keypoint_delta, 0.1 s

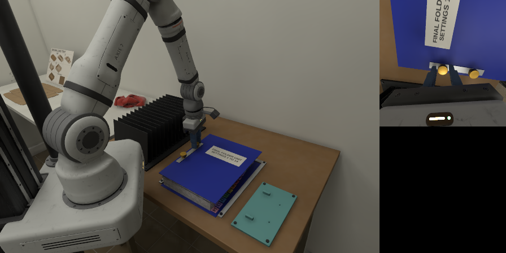R -16 531 803, -1 100 -1, -43 -1 -90, 30. Base. Camera 609, -4 49 87, 100 8 0

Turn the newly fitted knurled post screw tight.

R500500501476500505525500495 B500500500
